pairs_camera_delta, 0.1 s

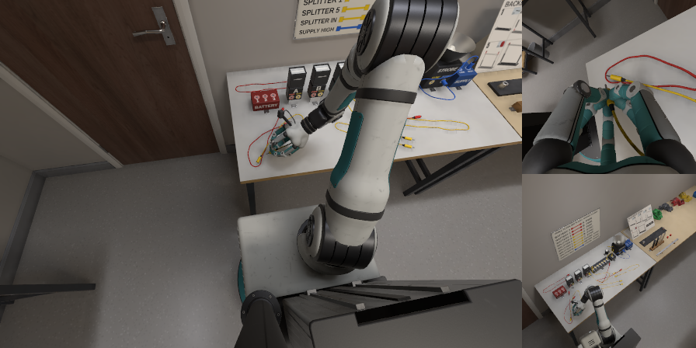R 49 -90 835, -72 49 49, 61 11 79, 7, tips 0 -10 142, 10 -3 141, 9 9 143, -8 8 142, -9 -3 142. Base. Camera 1539, 0 -45 -90

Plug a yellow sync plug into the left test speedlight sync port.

position x=+14 y=-22 z=+6 rotation rx=-1.1 ry=+3.3 rz=+14.5 grip=+10 thumb thumb_x=+0 thumb_y=+18 thumb_z=-14 index index_x=-28 index_y=+9 index_z=-25 middle middle_x=-23 middle_y=-24 middle_z=-28 ring ring_x=+21 ring_y=-24 ring_z=-27 little little_x=+27 little_y=+12 little_z=-25 | base forward=+0 left=+0 turn_left=+0.0
